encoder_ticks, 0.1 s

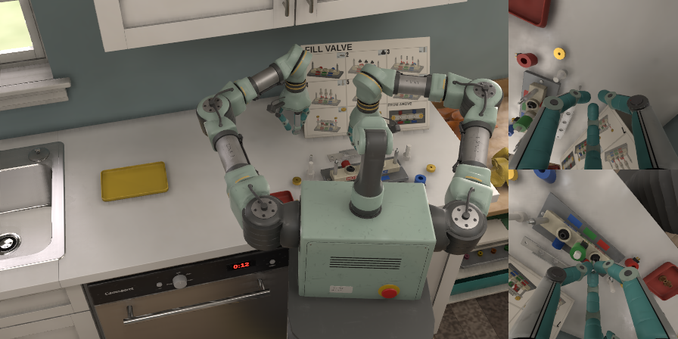R joints 106 20 -94 100 -110 108 108, 466 -40 137, 0 -1 -100, -45 89 0, 3, tips 0 -9 146, 9 5 146, -8 4 146. L joints 95 27 -81 83 -132 127 82, 557 157 134, -1 0 -100, 32 95 -1, 13, tips 0 17 146, 11 -7 145, -11 -7 145. Torso joints 370. Base. Camera -869 178 1312, 72 5 -69, 6 -100 -2
3252,2277,977,3188,799,3274,3279,3,0,-9,146,9,5,146,-8,4,146,3134,2360,1123,2989,547,3498,2979,13,0,17,146,11,-7,145,-11,-7,145,370,0,0,2048

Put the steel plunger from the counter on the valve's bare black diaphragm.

3252,2273,977,3184,799,3274,3279,0,-1,-1,142,-1,-1,140,3,-3,140,3133,2363,1123,2988,547,3497,2977,14,0,17,147,14,-9,147,-14,-9,147,370,8,-50,2088
